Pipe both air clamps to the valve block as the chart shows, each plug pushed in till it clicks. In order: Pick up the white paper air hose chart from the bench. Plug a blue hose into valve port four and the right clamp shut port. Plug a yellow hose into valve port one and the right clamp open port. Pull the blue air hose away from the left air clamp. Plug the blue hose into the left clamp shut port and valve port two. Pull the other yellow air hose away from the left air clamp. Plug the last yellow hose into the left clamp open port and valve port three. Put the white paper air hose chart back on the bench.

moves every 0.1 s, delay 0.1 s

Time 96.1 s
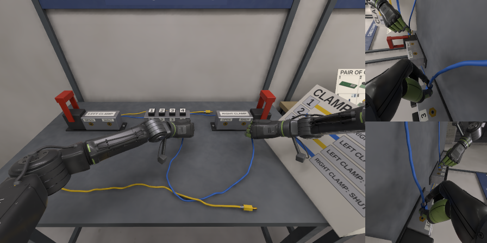C537 R577617383494564576400501491002t517536624i516561626m507545562r490543556l478542551e599532296 L504619387496564577400500495004t513468625i516443627m507455563r490457556l478458551e421578305 E500537

R499498492 L499499492 B507500500
R500498491 L499498491 B508500500
R500499490 L500499490 B509500500
R499499489 L500500488 B510500500
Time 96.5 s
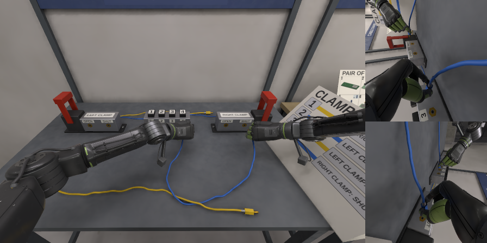C537 R577617379494564576400501492002t517536624i516561626m507545562r490543556l478542551e601531294 L504619383496564577400500495004t513468625i516443627m507455563r490457556l478458551e419579304 E500537

R499498487 L499499487 B511500500
R499499486 L498499487 B512500500
R499499486 L499499486e494500497 B514500500
R499499486 L500499485 B514500500
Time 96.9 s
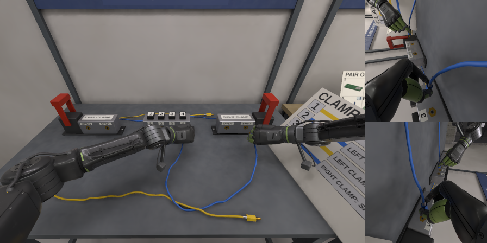C537 R577617374494564577400501491002t517536624i516561626m507545562r490543556l478542551e604529291 L504619378496564577400500495004t513468625i516443627m507455563r490457556l478458551e417581302 E500537

R500499485 L500499485 B515500500
R500498483 L499499483 B515500500
R499498482 L499498483 B516500500
R499499482 L499499482 B516500501
